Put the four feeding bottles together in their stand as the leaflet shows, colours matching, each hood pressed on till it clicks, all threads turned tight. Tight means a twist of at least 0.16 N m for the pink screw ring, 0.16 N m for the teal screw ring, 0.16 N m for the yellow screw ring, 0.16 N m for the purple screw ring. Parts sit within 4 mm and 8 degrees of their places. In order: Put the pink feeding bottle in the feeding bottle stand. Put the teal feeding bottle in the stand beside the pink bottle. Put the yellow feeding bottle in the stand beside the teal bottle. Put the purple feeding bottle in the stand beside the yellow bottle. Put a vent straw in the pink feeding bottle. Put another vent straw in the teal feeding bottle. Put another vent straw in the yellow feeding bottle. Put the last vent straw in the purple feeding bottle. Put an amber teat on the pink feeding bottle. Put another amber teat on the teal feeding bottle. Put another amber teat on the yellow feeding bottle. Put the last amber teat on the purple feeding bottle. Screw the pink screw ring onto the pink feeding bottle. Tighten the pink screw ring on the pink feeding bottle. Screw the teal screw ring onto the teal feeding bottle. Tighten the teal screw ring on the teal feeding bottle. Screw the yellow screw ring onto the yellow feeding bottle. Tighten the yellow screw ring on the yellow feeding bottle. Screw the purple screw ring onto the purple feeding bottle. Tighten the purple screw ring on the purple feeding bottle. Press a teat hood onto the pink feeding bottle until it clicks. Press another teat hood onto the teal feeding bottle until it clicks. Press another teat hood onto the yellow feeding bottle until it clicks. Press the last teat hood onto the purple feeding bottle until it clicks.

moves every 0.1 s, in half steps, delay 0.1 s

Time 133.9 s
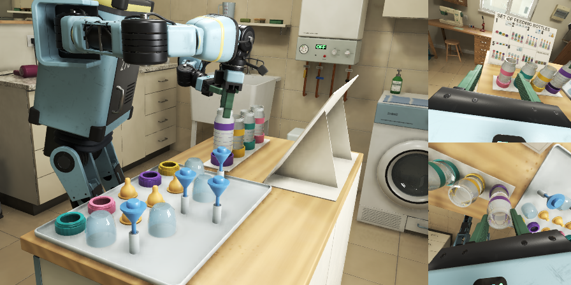C518 R510564520489599501515502401046e463513464 L520562603584518449448500415074e483520701

R498530499
R498528501
R500526500
R500522500
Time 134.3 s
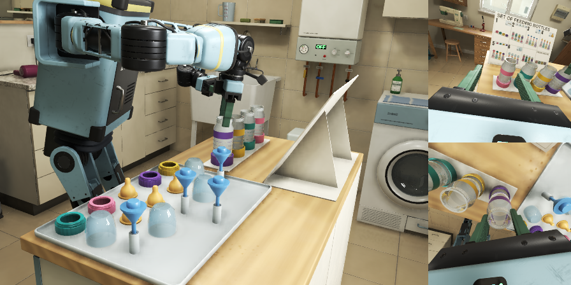C518 R510570520489599502515503401046e463516463 L520562603584518449448500415074e483520701

R500512500
hold
hold
R500504500500500500526
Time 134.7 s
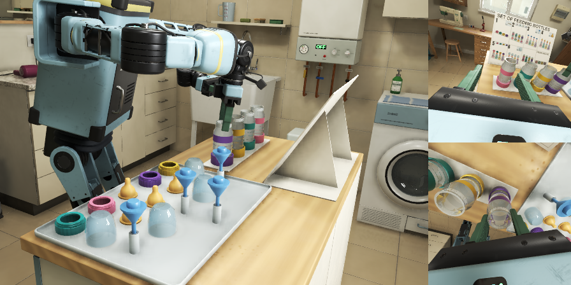C518 R510572520489599501515503401046e463517463 L520562603584518449448500415074e483520701

hold
hold
hold
hold
